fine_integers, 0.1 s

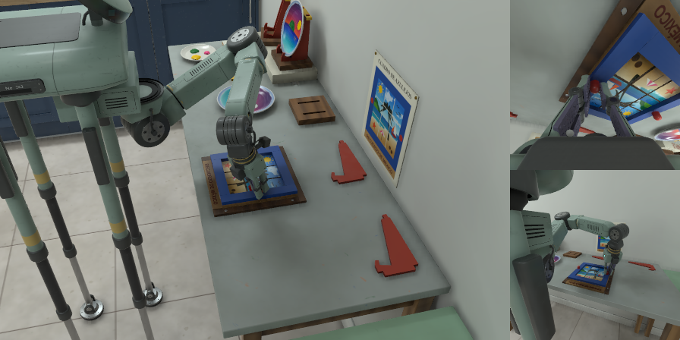R 504 -218 56, 28 17 -95, -55 84 -1, 16. Base. Camera 284 -1191 959, 16 75 -64, 98 -22 0
50393,-21755,5571,-8047,27032,1218,1600,0,0,0

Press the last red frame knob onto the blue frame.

50415,-21669,4432,-8074,27173,1256,0,-20,-19,-1
